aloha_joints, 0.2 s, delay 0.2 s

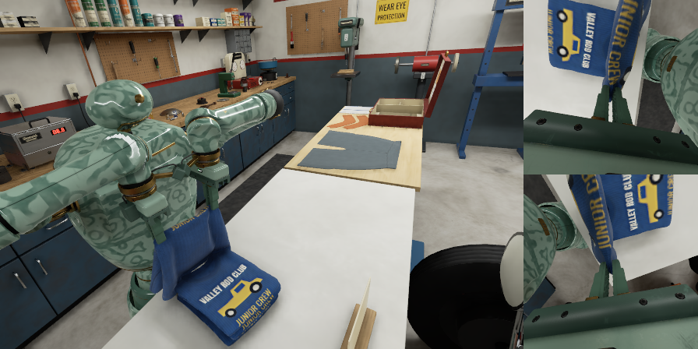R joints 119 34 -80 118 -107 120 -43, 390 -100 253, -3 5 -100, 100 0 -3, 8. L joints 130 28 -92 116 151 -104 31, 386 62 251, -2 -6 -100, -100 0 2, 8. Torso joints 238. Base. Camera 907 -278 631, -62 64 -45, 75 66 -8
[2.268, 0.486, -1.600, 2.029, 2.630, -1.812, 0.534, 0.07, 2.085, 0.587, -1.398, 2.067, -1.868, 2.089, -0.744, 0.07, 0.238, 0.000, 0.000, 0.000]

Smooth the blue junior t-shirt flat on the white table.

[2.221, 0.478, -1.616, 1.970, 2.610, -1.825, 0.488, 0.07, 2.065, 0.579, -1.436, 2.007, -1.884, 2.074, -0.802, 0.08, 0.238, 0.000, 0.000, 0.000]
